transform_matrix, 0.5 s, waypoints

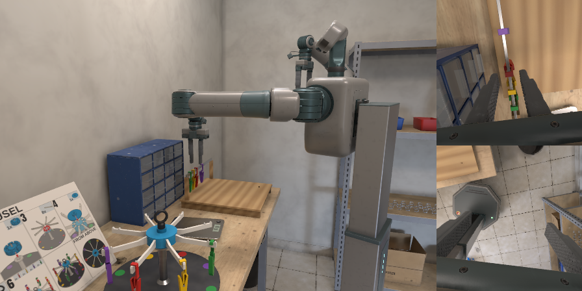R 337 -354 548, 0 0 -100, 0 -100 0, 128. L 658 174 207, 0 0 -100, -93 -36 0, 36. Base. Camera -336 1221 571, 62 -76 -19, -78 -63 0
right matrix: 1.000 -0.001 -0.002 0.337 -0.001 -1.000 0.003 -0.354 -0.002 -0.003 -1.000 0.548; gripper: 0.128
left matrix: 0.362 -0.932 -0.003 0.658 -0.932 -0.362 0.001 0.174 -0.002 0.002 -1.000 0.207; gripper: 0.036
base: 0.000 0.000 0.000

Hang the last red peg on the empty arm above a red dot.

right matrix: 1.000 -0.001 -0.002 0.337 -0.001 -1.000 0.002 -0.354 -0.002 -0.002 -1.000 0.548
left matrix: 0.362 -0.932 -0.003 0.658 -0.932 -0.362 0.001 0.175 -0.002 0.002 -1.000 0.177
